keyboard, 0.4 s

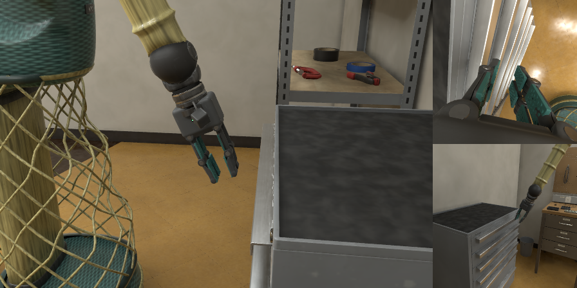R 11 350 762, 39 92 -6, -91 40 12, 29. Camera 1308, 0 37 93, 100 0 0

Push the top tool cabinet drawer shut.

> a28 r46 w5 z66
